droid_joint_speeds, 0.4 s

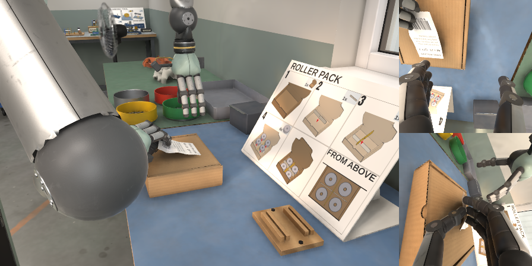R joints 34 45 -122 122 60 -13 43, 348 -3 899, 69 68 -24, 39 -7 92, 0, tips 0 -7 144, 23 4 145, 0 6 147, -23 4 147. L joints 106 28 -123 115 -58 3 83, 457 118 947, 0 -6 -100, 0 100 -6, 126, tips 0 76 145, 23 -74 146, 0 -74 146, -23 -74 147. Torso joints 803. Base. Camera 224 -747 1234, 27 88 -39, 95 -30 -1

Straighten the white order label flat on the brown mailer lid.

[0.00, 0.00, 0.00, 0.01, 0.00, 0.00, 0.00, 1.00, 0.000, 0.000, 0.000, 0.000, 0.000, 0.000, 0.000, 0.000, 0.000, 0.000, 0.000, 0.000, -0.23, -0.25, -0.08, 0.04, 0.15, -0.44, 0.24, 0.00, 0.000, 0.000, 0.000, 0.000, 0.000, 0.000, 0.000, 0.000, 0.000, 0.000, 0.000, 0.000, -0.001, 0.000, 0.000, 0.000]
